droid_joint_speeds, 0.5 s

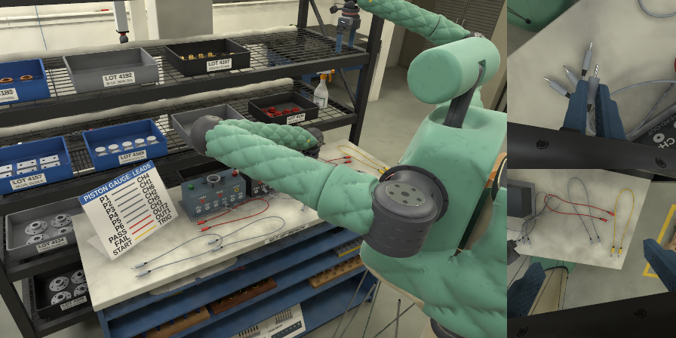R joints 159 75 -135 105 -70 109 -154, 600 -589 552, 0 0 -100, 0 -100 0, 110. L joints 92 2 -110 108 -87 82 32, 511 -198 84, -8 22 -97, 95 31 0, 10. Torso joints 782. Camera -20 901 957, 49 -68 -55, -80 -60 3

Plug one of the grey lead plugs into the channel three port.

[-0.01, 0.02, -0.01, 0.02, -0.02, -0.02, 0.01, 0.00, 0.08, 0.00, -0.09, 0.04, -0.27, 0.00, -1.30, 1.00, 0.020]
